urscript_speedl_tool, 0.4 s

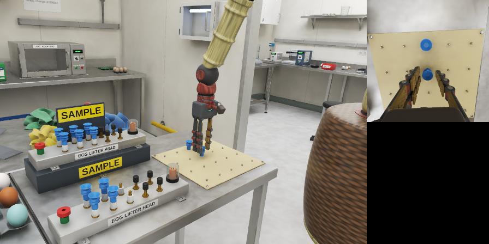R 95 421 1017, 1 100 0, 75 0 66, 40. Base. Camera 1319, 1 31 95, 100 -5 0

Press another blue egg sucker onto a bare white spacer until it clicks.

speedl(in_tool([0.001, 0.000, 0.001, 0.00, -0.01, 0.00]), a=5)
rq_move(254)
set_base([0.000, 0.000, 0.000])
